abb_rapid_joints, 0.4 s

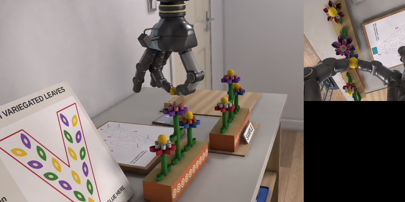R joints -63 45 -12 84 7 51 70, 511 626 212, 5 -3 -100, 94 -34 6, 15, tips 0 -22 158, 30 100 174, 0 16 160, -30 100 173. Torso joints 578. Camera 167 1375 442, 46 -84 -29, -89 -46 -7
MoveAbsJ [-63.1,45.4,-12.1,83.8,6.8,51.4,70.2], vmax, fine, tool0;
g_MoveTo 15.2;
Set_thumb [0.0,-22.5,158.0];
Set_index [30.3,99.9,173.7];
Set_middle [0.0,16.1,160.3];
Set_ring [-30.3,99.9,173.5];
Set_torso [578.5];

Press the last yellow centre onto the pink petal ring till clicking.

MoveAbsJ [-63.5,45.9,-11.8,82.3,7.0,52.0,70.8], vmax, fine, tool0;
g_MoveTo 0.7;
Set_thumb [0.0,-19.5,156.9];
Set_index [30.3,100.0,173.6];
Set_middle [0.0,11.3,158.3];
Set_ring [-30.3,99.7,173.5];
